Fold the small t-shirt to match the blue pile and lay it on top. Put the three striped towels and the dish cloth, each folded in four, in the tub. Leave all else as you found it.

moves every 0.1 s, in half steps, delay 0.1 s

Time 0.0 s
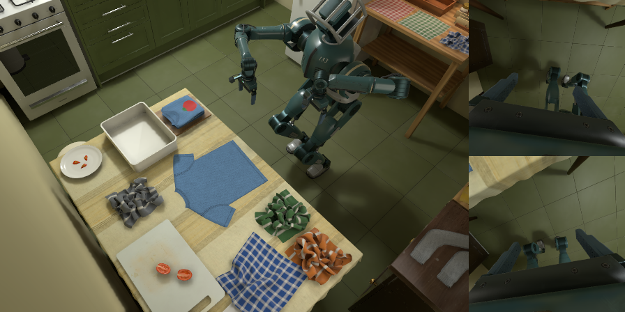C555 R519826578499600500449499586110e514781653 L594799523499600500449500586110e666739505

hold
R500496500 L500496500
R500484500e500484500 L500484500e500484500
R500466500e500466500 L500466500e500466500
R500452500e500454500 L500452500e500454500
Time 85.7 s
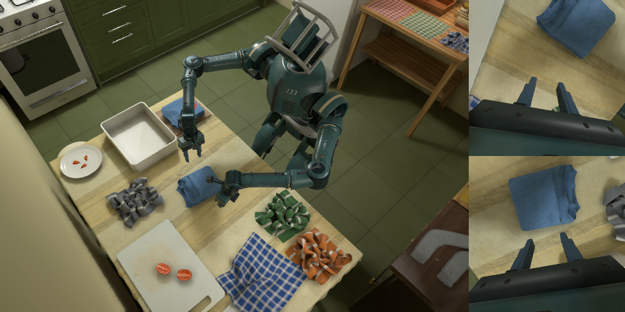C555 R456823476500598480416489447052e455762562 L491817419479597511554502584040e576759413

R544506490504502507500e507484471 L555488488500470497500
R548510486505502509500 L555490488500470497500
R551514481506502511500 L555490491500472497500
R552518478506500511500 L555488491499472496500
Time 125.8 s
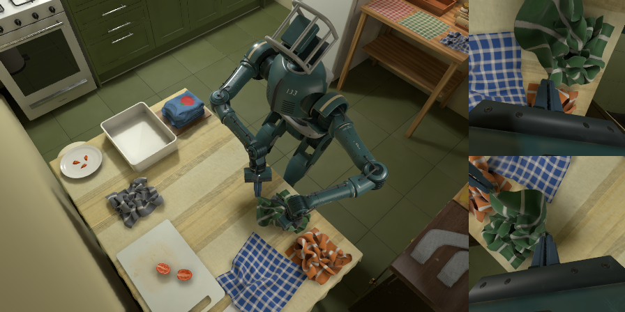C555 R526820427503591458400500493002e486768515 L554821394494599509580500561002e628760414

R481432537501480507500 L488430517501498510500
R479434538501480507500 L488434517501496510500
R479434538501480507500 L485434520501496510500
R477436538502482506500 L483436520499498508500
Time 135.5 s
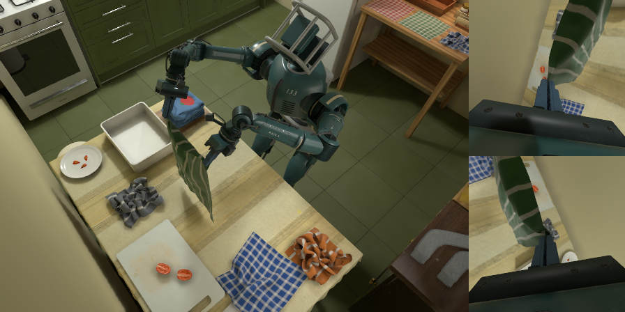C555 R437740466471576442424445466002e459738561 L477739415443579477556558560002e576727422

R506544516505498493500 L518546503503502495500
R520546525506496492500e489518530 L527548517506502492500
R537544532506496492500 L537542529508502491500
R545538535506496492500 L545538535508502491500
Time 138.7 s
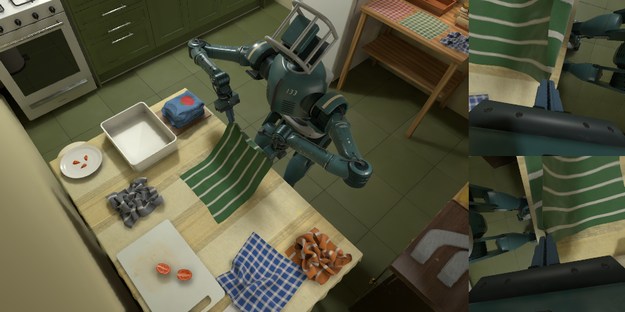C555 R499806517521594473421500438002e457766599 L541805464487598516579500562002e609751410

hold
R500500500
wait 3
R488494489e498492491 L487494490
R475486479e497486484 L475488479
R462482467 L462484467
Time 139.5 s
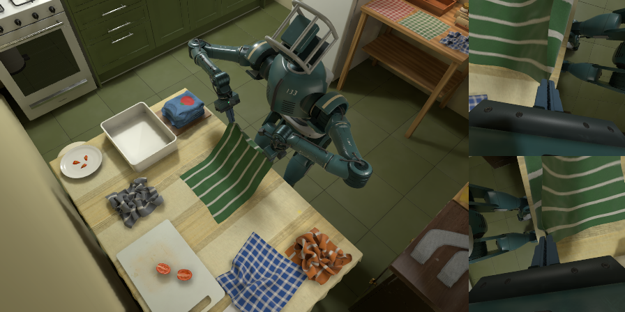C555 R499806517521594473421500438002e457766599 L541805463487598516579500562002e609751410

R454484460 L453484459
R449488457 L449488457
R447492455 L447494455
R446498454 L447500455498500501500
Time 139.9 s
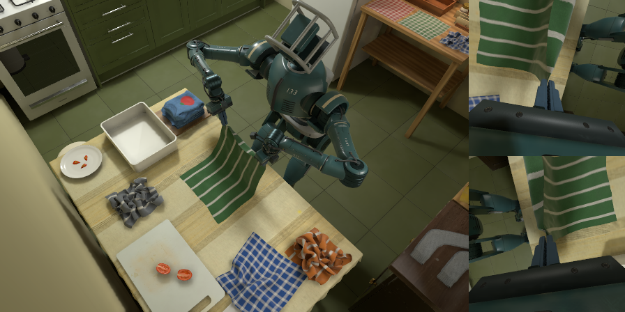C555 R489802509522594473421500438002e456765594 L531801455488598517579499562002e604750410

R446506454500500503500 L447506455497498503500e470498502
R449516457498502504500 L449514457497498503500e474500500
R450522458 L451522457498500504500e470508502
R451526460497502503500 L453528459498500504500e472512500
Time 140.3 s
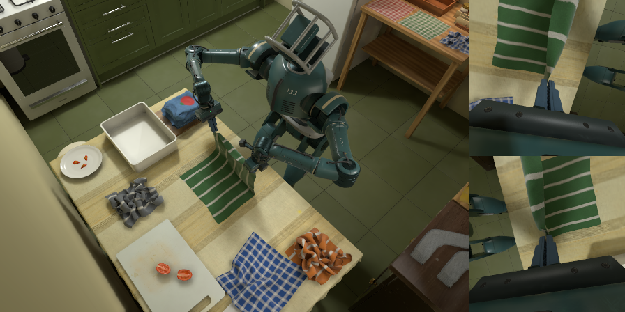C555 R478804499520594473421499438002e454766587 L520803446486598515578501562002e598750410

R451532460497502503500 L453534459495498504500e472514500
R455536462497502503500 L455536462e470512502
R455536462497502503500 L456538463497500503500e469512503
R456538463498502504500 L456540463498500504500
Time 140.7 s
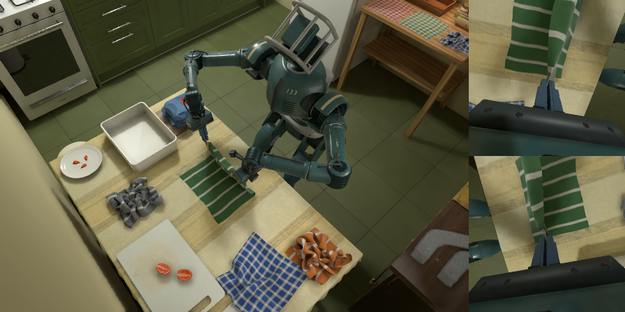C555 R469809492519594471421497439002e454769581 L511808438484598514578504563002e591753410

R458542465498500504500 L458542465
R461546465497500503500e502512475 L461544465497498503500
R463548468497502503500 L463546468
R464548470 L466550471497500503500
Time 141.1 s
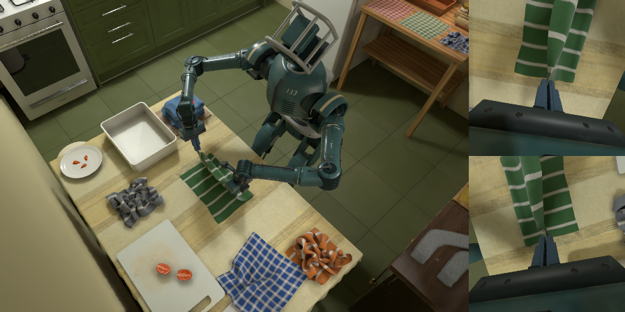C555 R459819483516594469421494440002e455772575 L500818430482598512577506563002e584757411

R466550471 L467552470
R467552473498502501500 L469554472
R470556473 L471554475498500501500
R473558473498500501500 L472558476
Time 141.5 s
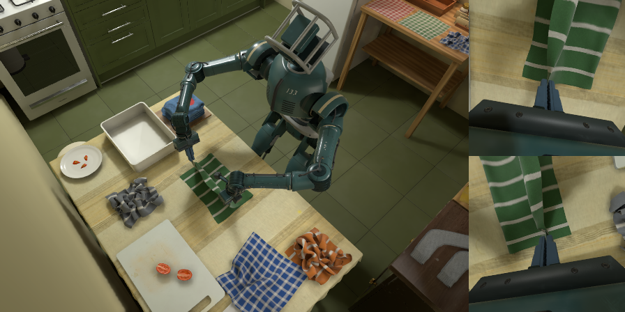C555 R451830477515594469420493441002e456777568 L493829424481598511577507563002e578763413

R475558476 L475558476e472526513
R480554483 L482554481e476524512
R487546487 L487544487e485522510
R491534492 L492534494e491520508
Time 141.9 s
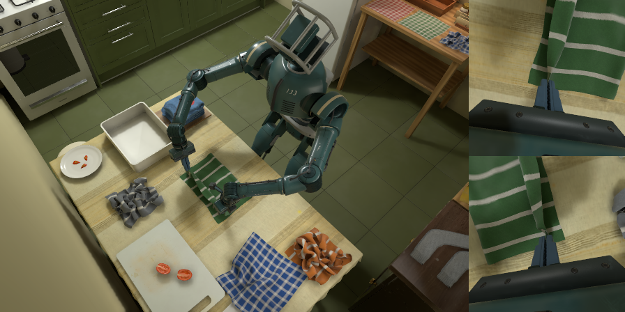C555 R446842472515594468420493440002e458782562 L488841419481598511577508563002e571769416

R495526497 L495526497e489514506
R499514498 L497514497
hold
R500500500
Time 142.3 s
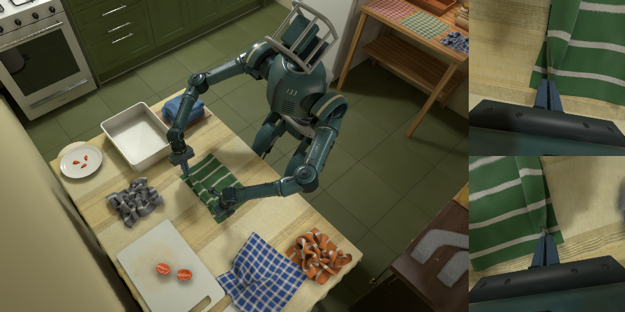C555 R445848471515594468420492440002e460785559 L486847418481598511577508563002e569772417

hold
hold
hold
hold
R500500497500500500528 L502500499500500500528
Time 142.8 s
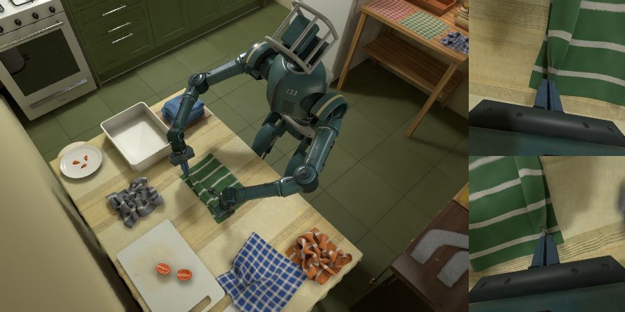C555 R445848471515594468420492441002e460785559 L486847418481598511577508563002e569772417

R502500496 L502500496
R501500494
R501498494 L501498494
R499492496 L499492496
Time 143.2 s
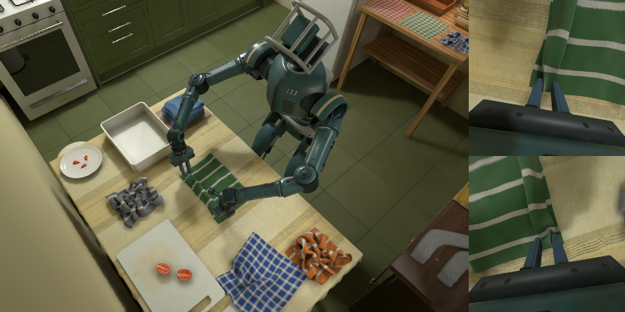C555 R445848470515594468420492441021e460785559 L487847417481598511577508563018e569772417

R497486497 L498486494
R494478499 L496478495
R493472501 L499472493
R491462505 L502462490
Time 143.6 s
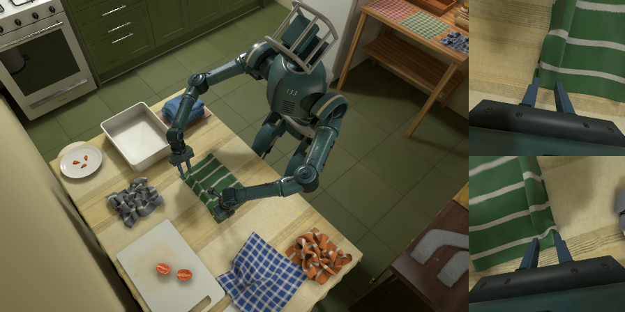C555 R444845470515594468420492441030e459784558 L486844416481598511577508563030e569771417

R488456510 L507456486
R486454517e488472517 L513452481
R485456520 L517456480
R485464520 L515464480
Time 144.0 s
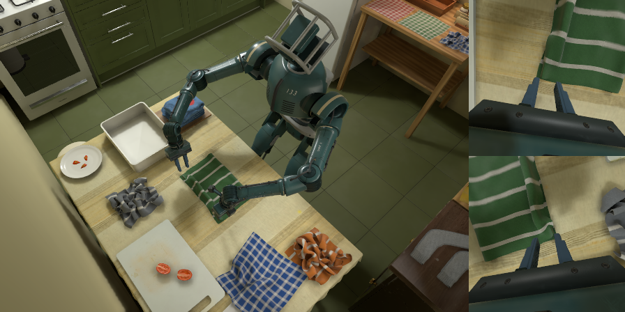C555 R442836472514594468420492441030e458780561 L488835413481598511577508563030e572767415

R487474516500500500500 L511474485
R492486509 L506486492
hold
hold
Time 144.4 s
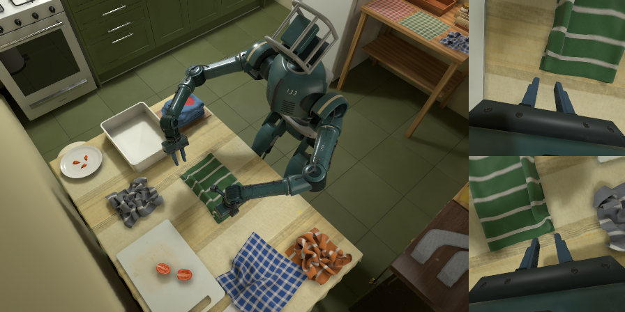C555 R439830475514594468420492441030e456777564 L490829410481598511577509563030e575764414

hold
hold
R520498493500508500514 L504498502497508500513
R544494487502518499500e499500506 L507494505496518498500e502488499
R563490482500526497500e498496504 L511490507493526498500
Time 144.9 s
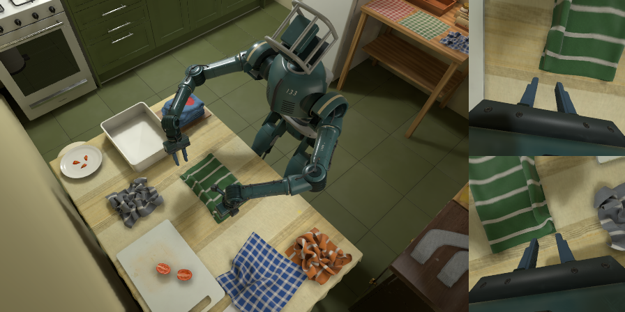C555 R442830474513594467418492444039e456777564 L491829410481598510580509560038e575764414

R573488478500532497500 L513490510490532498500
R580488478502534496500 L515490508489536496500
R582488476502534496500 L513488510489536496500
R580488478502536496500 L513488510489534496500
